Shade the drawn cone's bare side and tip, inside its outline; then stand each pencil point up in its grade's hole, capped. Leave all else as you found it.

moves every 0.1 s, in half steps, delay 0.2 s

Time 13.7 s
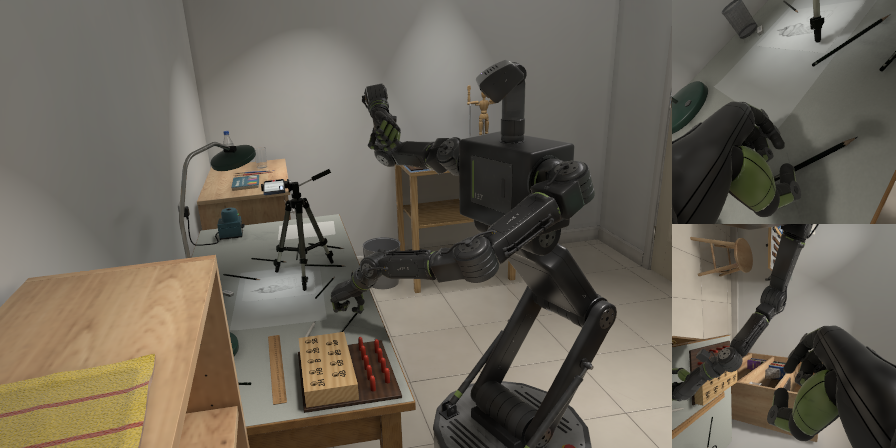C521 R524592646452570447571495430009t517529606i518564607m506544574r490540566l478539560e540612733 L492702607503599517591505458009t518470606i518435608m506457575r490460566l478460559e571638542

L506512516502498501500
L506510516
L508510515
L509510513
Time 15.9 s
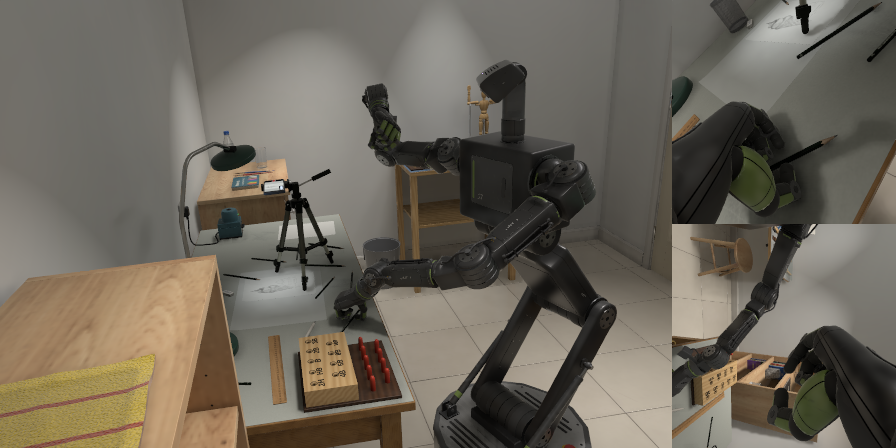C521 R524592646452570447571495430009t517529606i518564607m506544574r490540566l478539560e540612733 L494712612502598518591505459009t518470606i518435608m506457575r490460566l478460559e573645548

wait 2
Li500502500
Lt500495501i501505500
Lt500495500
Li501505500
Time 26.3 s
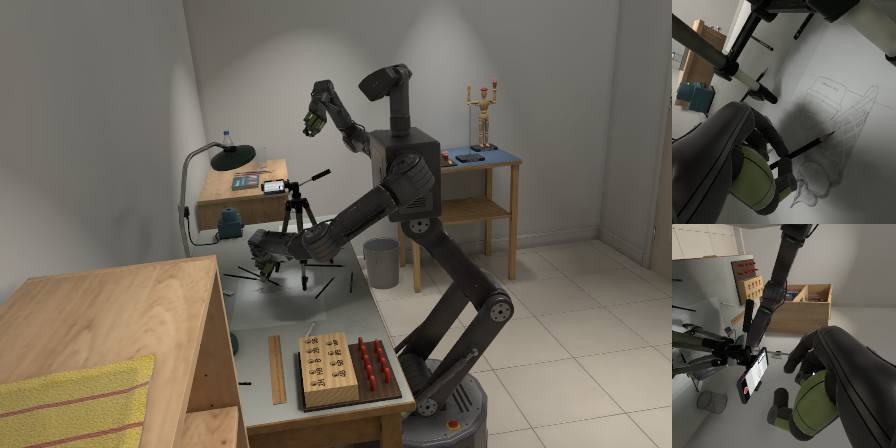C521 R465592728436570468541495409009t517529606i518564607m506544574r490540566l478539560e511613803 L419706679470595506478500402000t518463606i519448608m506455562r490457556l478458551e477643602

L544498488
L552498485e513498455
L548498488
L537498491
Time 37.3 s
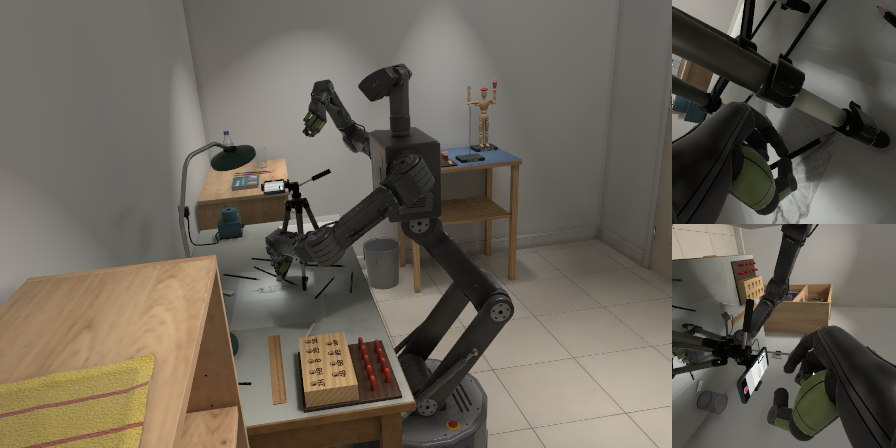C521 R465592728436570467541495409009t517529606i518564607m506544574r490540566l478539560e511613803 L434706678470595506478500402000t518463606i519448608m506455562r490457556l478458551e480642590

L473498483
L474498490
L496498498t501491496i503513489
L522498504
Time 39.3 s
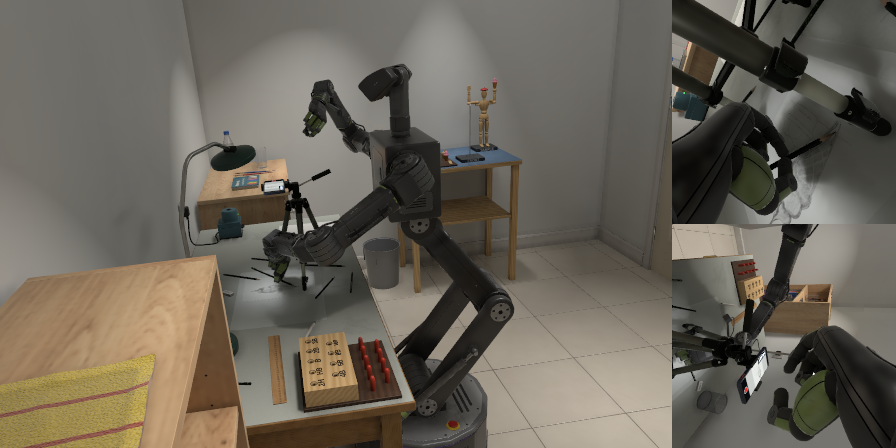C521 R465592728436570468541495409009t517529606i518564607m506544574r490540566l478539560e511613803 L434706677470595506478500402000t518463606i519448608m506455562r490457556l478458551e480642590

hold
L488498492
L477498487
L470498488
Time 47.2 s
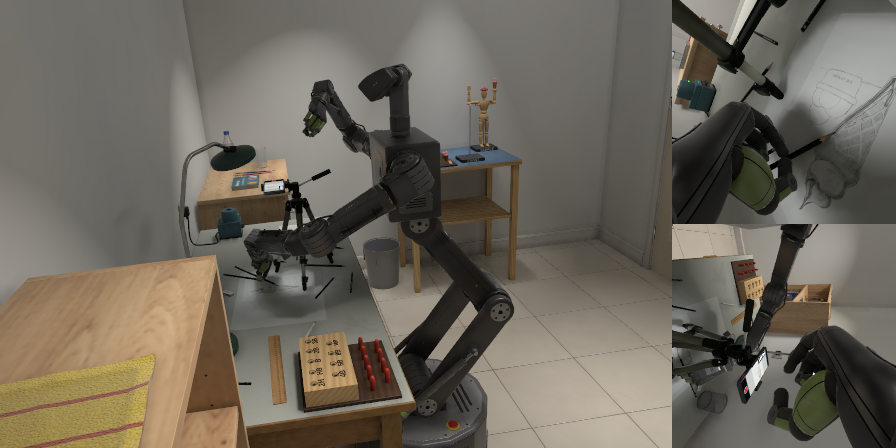C521 R465592728437570468541495409009t517529606i518564607m506544574r490540566l478539560e511612803 L416706681470595506478500402000t518463606i519448608m506455562r490457556l478458551e475641605

hold
L504498500
L517498497
L529498494
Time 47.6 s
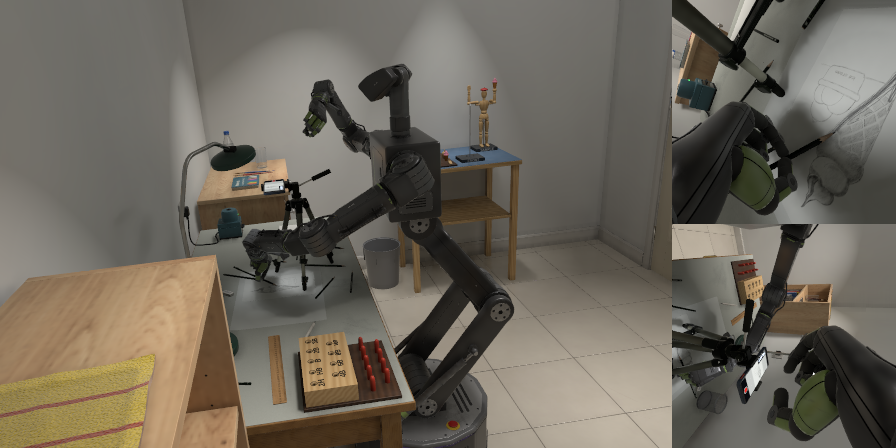C521 R465592728436570468541495409009t517529606i518564607m506544574r490540566l478539560e511612803 L416706681470595506478500402000t518463606i519448608m506455562r490457556l478458551e475641605

L543498490
L551500487
L554500484
L555498487e513494460
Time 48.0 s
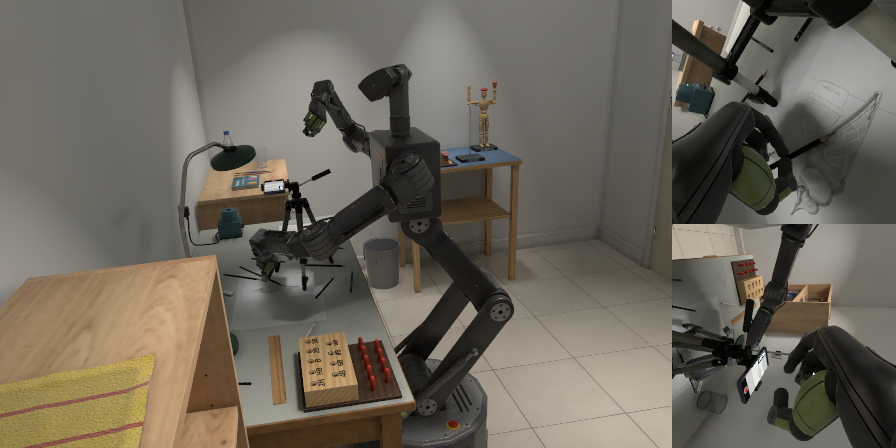C521 R465592728436570467541495409009t517529606i518564607m506544574r490540566l478539560e511612803 L424706679470595506478500402000t518463606i519448608m506455562r490457556l478458551e478642597

L546498491e508492469
L533498496
L507500499
L479498501
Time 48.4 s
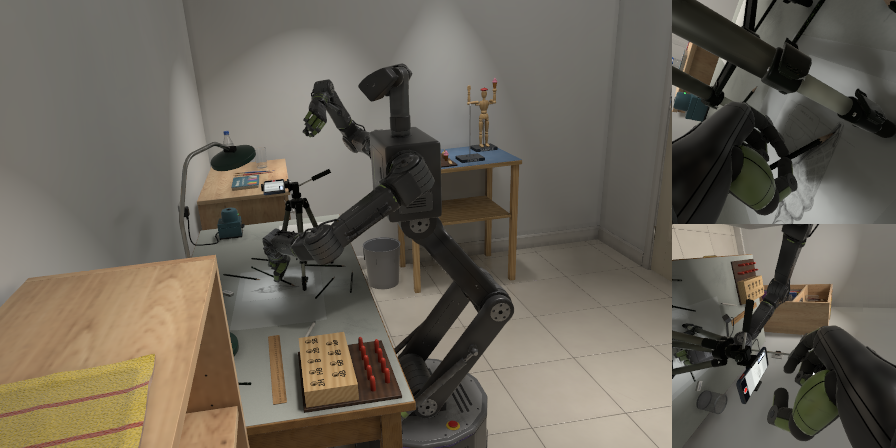C521 R465592728437570467541495409009t517529606i518564607m506544574r490540566l478539560e511613803 L433706677470595506479500402000t518463606i519448608m506455562r490457556l478458551e480641590

L460498505
L452498508
L448498511
L450496511
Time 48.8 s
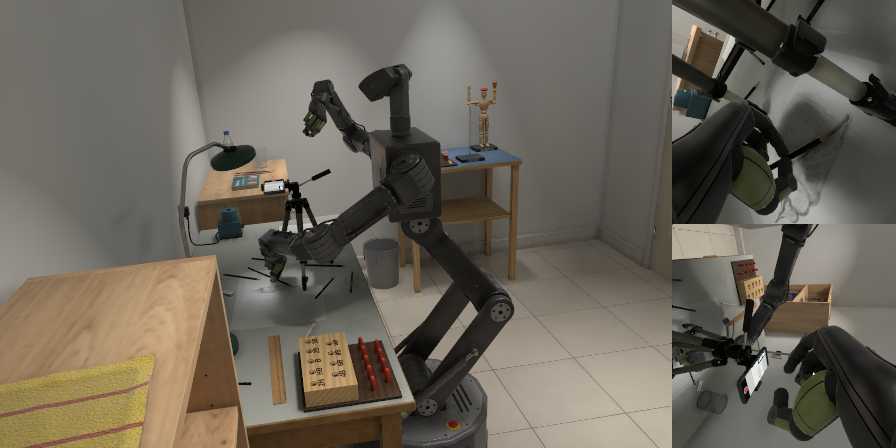C521 R465592728436570468541495409009t517529606i518564607m506544574r490540566l478539560e511613803 L426706679471595507478500402000t518463606i519448608m506455562r490457556l478458551e478641595

L459496507
L470496503
L485498499
L496498498
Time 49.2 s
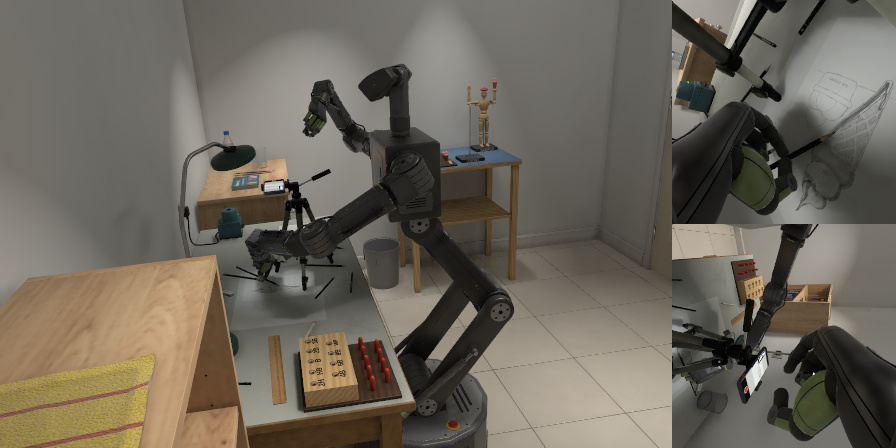C521 R465592728436570468541495409009t517529606i518564607m506544574r490540566l478539560e511612803 L417706681471595506478500402000t518463606i519448608m506455562r490457556l478458551e476641604

hold
hold
L516498499t502491497
L531498495
L543498490e509496462
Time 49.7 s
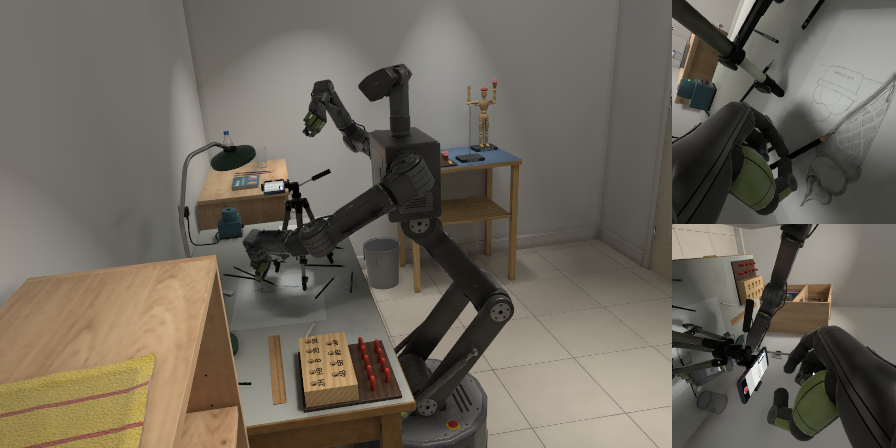C521 R465592728436570468541495409009t517529606i518564607m506544574r490540566l478539560e511612803 L416706681470595506478500402000t518463606i519448608m506455562r490457556l478458551e475641605

L549498486e509494458
L551498487
L553500488
L546498491
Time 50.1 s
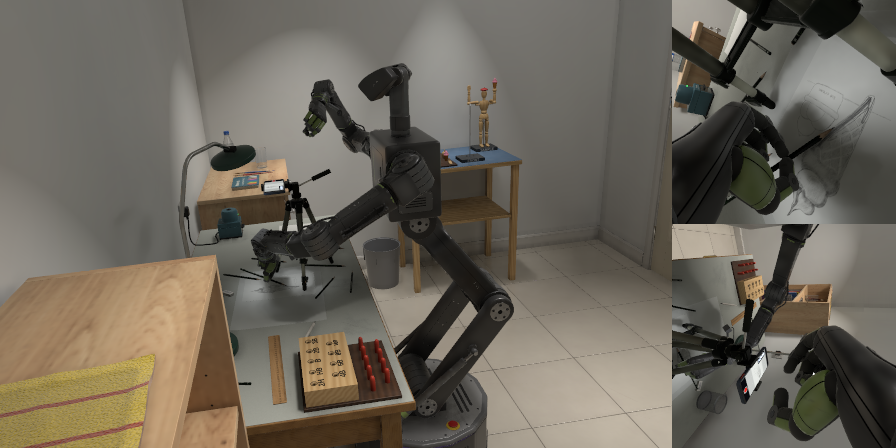C521 R465592728436570468541495409009t517529606i518564607m506544574r490540566l478539560e511613803 L425706679470595506478500402000t519464607i520449607m506455562r490457556l478458551e478641595

L535498497
L507498499
L480498499
L461498503
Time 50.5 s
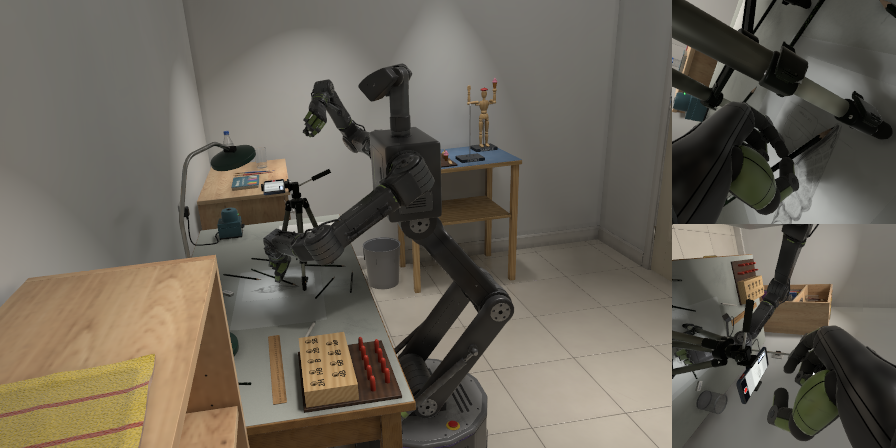C521 R465592728436570468541495409009t517529606i518564607m506544574r490540566l478539560e511613803 L433706677470595506478500402000t519464607i520449607m506455562r490457556l478458551e480641590

L454498509
L450498511
L451498510
L459496507t500490496
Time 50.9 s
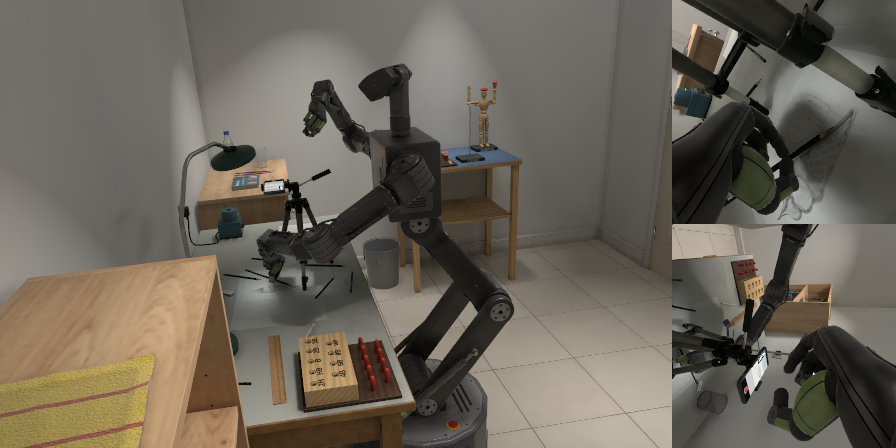C521 R465592728437570468541495409009t517529606i518564607m506544574r490540566l478539560e511613803 L425706679471595506478500402000t519464607i520449607m506455562r490457556l478458551e477641598

L471496504
L486498502
hold
hold
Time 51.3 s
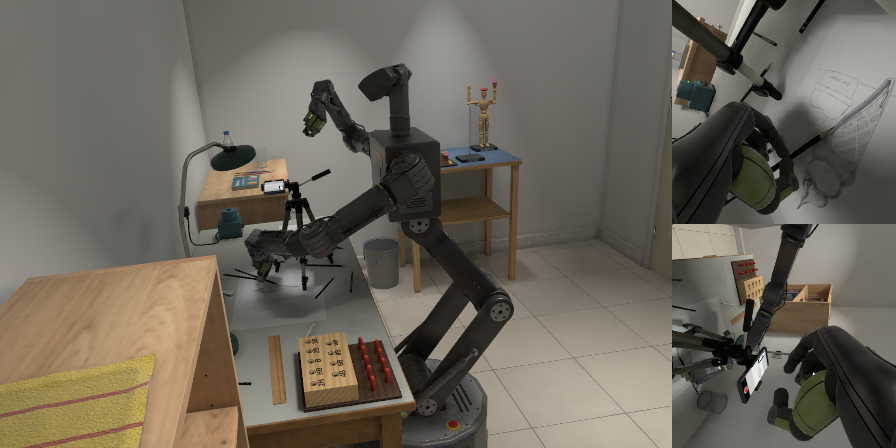C521 R465592728436570468541495409009t517529606i518564607m506544574r490540566l478539560e511613803 L416706681470595506478500402000t519464607i520449607m506455562r490457556l478458551e476641605

L512496488
L523498480e505494467
L535498479
L545498484
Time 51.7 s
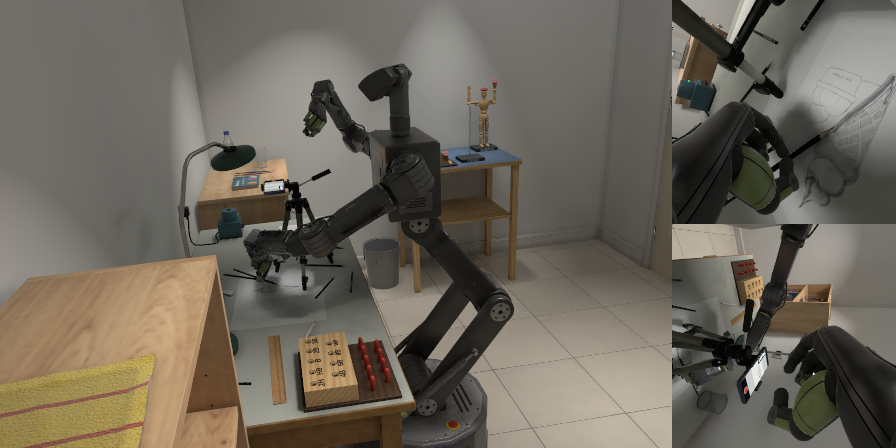C521 R465592728436570468541495409009t517529606i518564607m506544574r490540566l478539560e511613803 L417706680470595506478500402000t519464607i520449607m506455562r490457556l478458551e476641603

L553498486
L553498488t499490495
L545498490
L533500496
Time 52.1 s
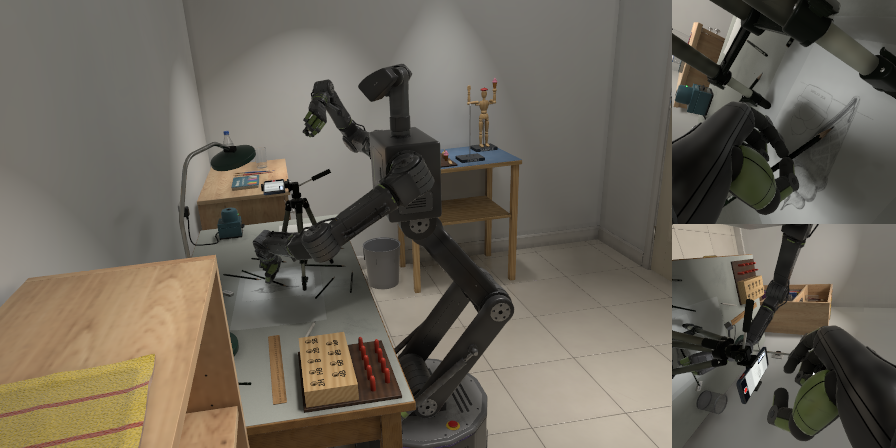C521 R465592728436570467541495409009t517529606i518564607m506544574r490540566l478539560e511613803 L427706676470595506478500402000t519464607i520449607m506455562r490457556l478458551e479640591

L505500498
L479498499
L462496506
L455498510
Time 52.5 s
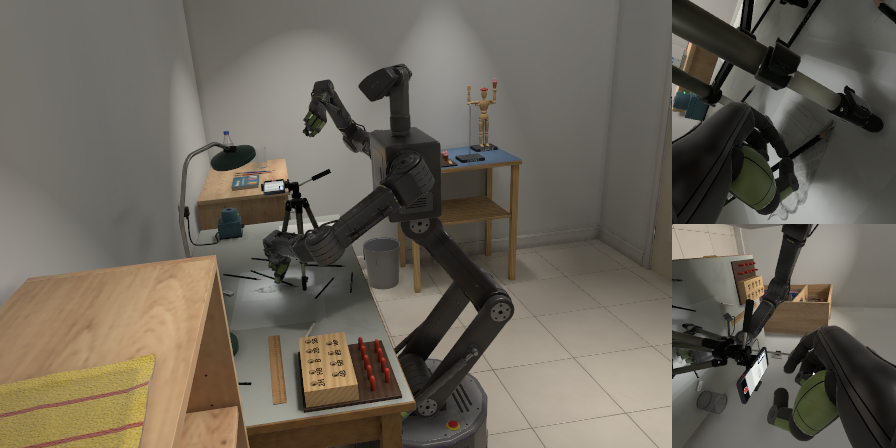C521 R465592728436570468541495409009t517529606i518564607m506544574r490540566l478539560e511613803 L431706675470595506479500402000t519464607i520449607m506455562r490457556l478458551e480641590

L453498511
L453496511
L461496508
L471498504
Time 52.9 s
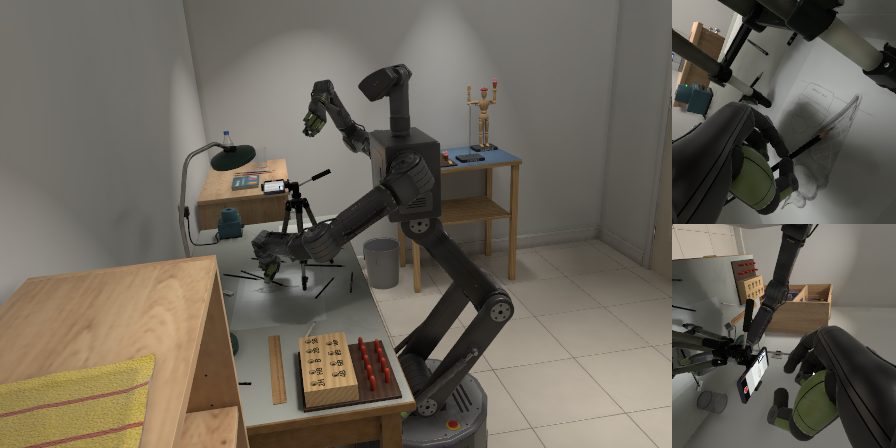C521 R465592728437570468541495409009t517529606i518564607m506544574r490540566l478539560e511613803 L422706677470595506478500402000t519464607i520449607m506455562r490457556l478458551e477641597

L487498500
hold
hold
hold
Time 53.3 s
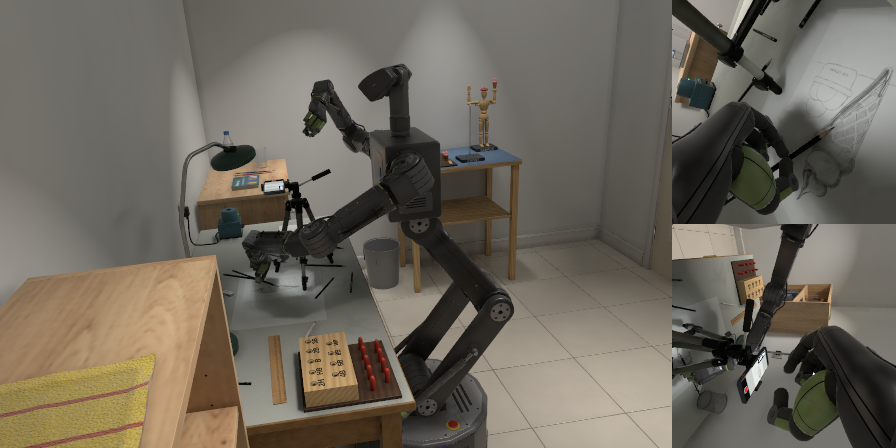C521 R465592728436570468541495409009t517529606i518564607m506544574r490540566l478539560e511612803 L416706679470595506478500402000t519464607i520449607m506455562r490457556l478458551e476641604

L514498498e500494491
L528498498e504494478
L538498494e510498465
L545498489e510500460
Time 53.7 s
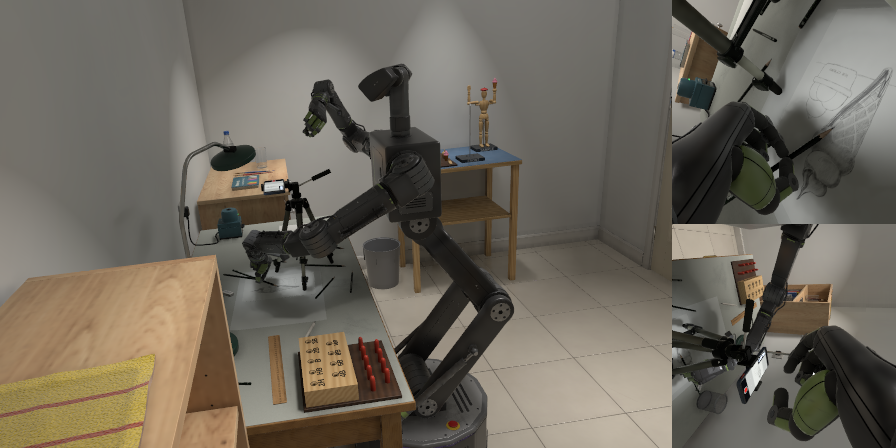C521 R465592728436570468541495409009t517529606i518564607m506544574r490540566l478539560e511613803 L417706678470595506478500402000t519464607i520449607m506455562r490457556l478458551e476640601

L551498487
L548498488
L544498492
L531498495
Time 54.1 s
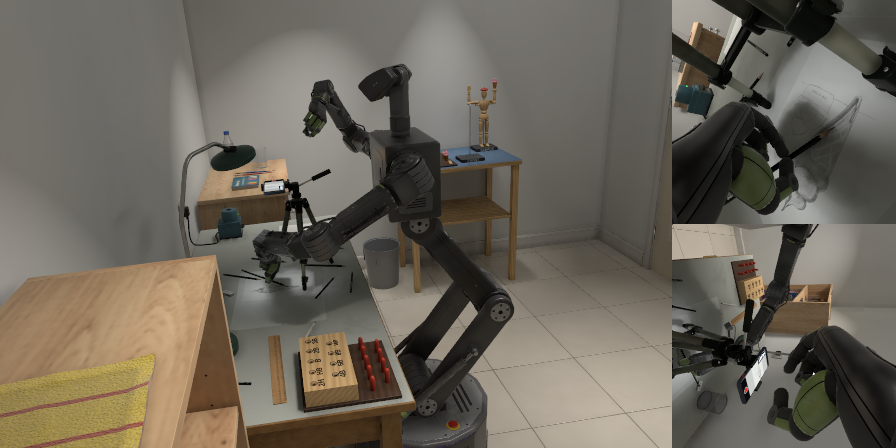C521 R465592728436570467541495409009t517529606i518564607m506544574r490540566l478539560e511612803 L427706676470595506478500402000t519464607i520449607m506455562r490457556l478458551e479640592

L505500498
L480498499
L464498505
L458498509i503512491
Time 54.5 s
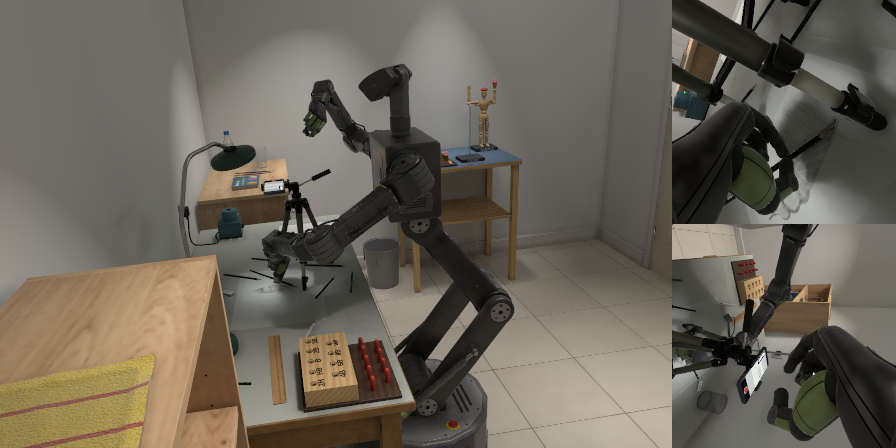C521 R465592728436570468541495409009t517529606i518564607m506544574r490540566l478539560e511613803 L431706676470595506479500402000t519464607i520449607m506455562r490457556l478458551e479640591

L455498511
L455496510
L463496507
L474498503
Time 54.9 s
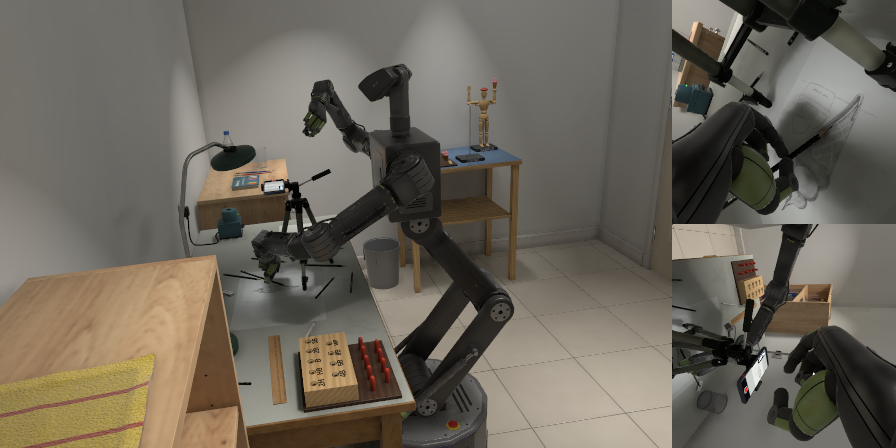C521 R465592728437570468541495409009t517529606i518564607m506544574r490540566l478539560e511613803 L421706678471595507478500402000t519464607i519449607m506455562r490457556l478458551e476641600

L487498500t499489494
hold
hold
hold
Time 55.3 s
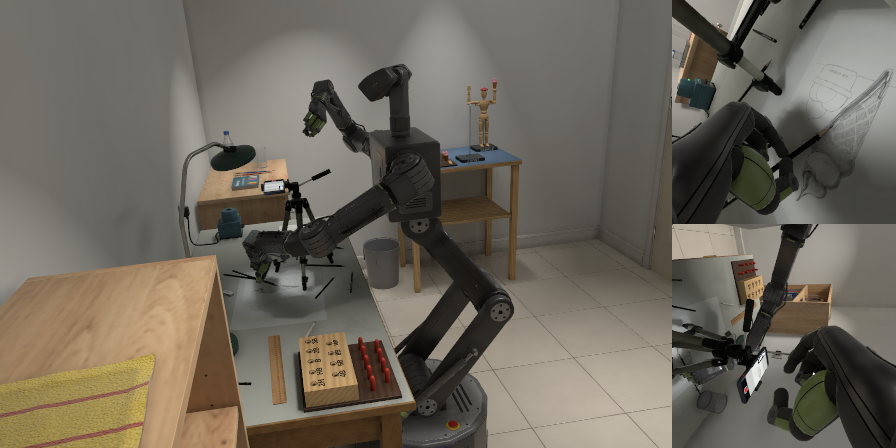C521 R465592728436570468541495409009t517529606i518564607m506544574r490540566l478539560e511612803 L416706679470595506478500402000t519464607i519449607m506455562r490457556l478458551e476641603

L513498495
L526498492e505496476
L537498489e508494466
L544498488e510496460
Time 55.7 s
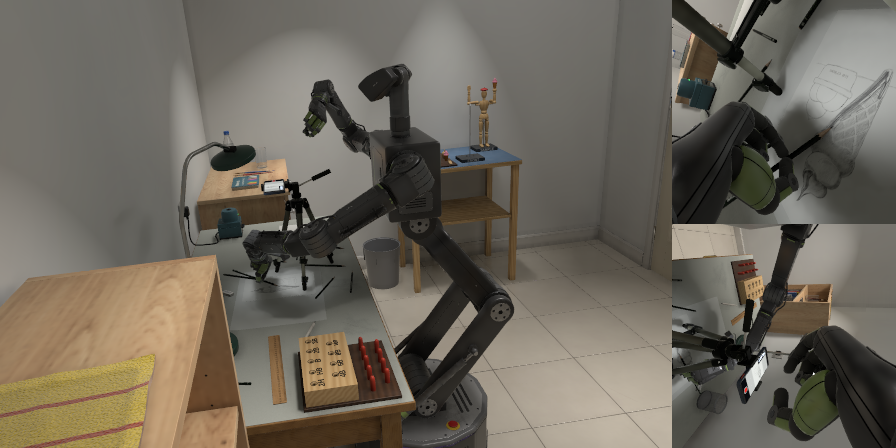C521 R465592728436570467541495409009t517529606i518564607m506544574r490540566l478539560e511613803 L417706678470595506478500402000t519464607i519449607m506455562r490457556l478458551e476641601

L548498488
L546498487
L540498490
L531498495
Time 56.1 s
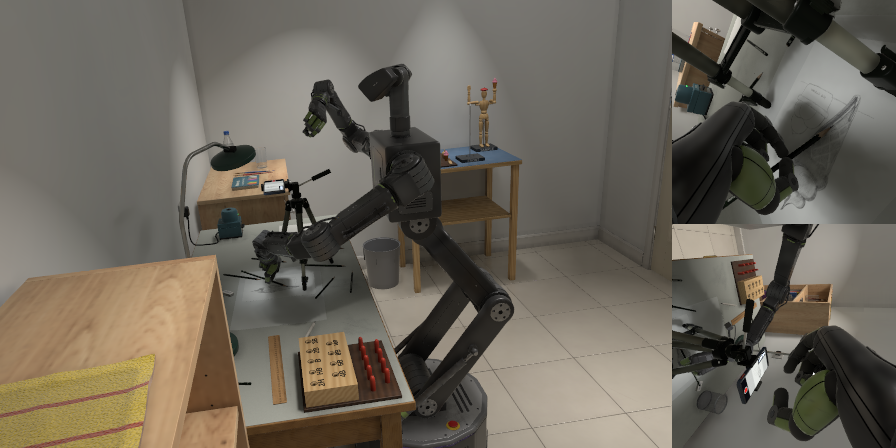C521 R465592728437570467541495409009t517529606i518564607m506544574r490540566l478539560e511613803 L427706676470595506478500402000t519464607i519449607m506455562r490457556l478458551e479640592

L503498499
L475500501
L462498506
L460498510
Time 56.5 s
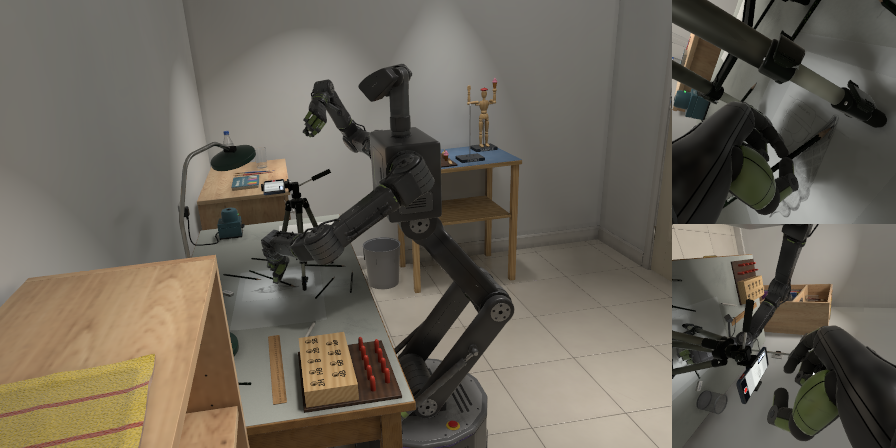C521 R465592728436570468541495409009t517529606i518564607m506544574r490540566l478539560e511613803 L431706675470595506479500402000t519464607i519449607m506455562r490457556l478458551e480640590

L460498510
L463498509
L468496507
L474496503
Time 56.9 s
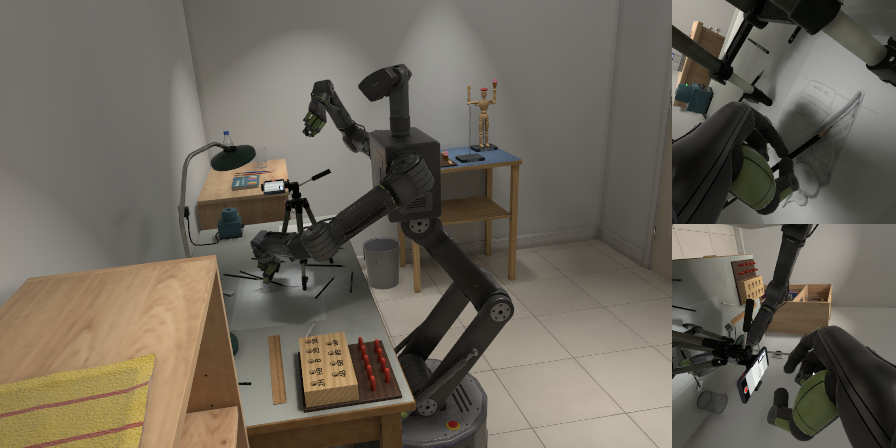C521 R465592728437570468541495409009t517529606i518564607m506544574r490540566l478539560e511613803 L420706677470595506478500402000t519464607i519449607m506455562r490457556l478458551e476641599

L487496500
L498498499
Lt498489494
hold
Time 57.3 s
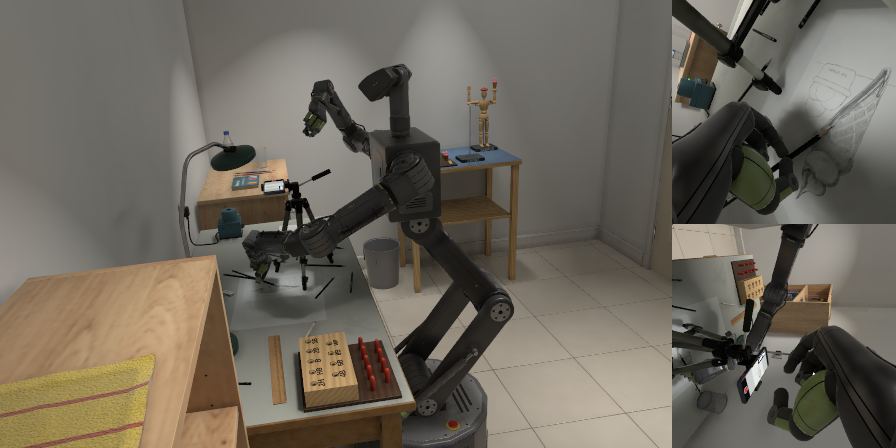C521 R465592728436570468541495409009t517529606i518564607m506544574r490540566l478539560e511612803 L416706678470595506478500402000t519464607i519449607m506455562r490457556l478458551e476641603

hold
L513498495
L526498492e501494479
L536498491
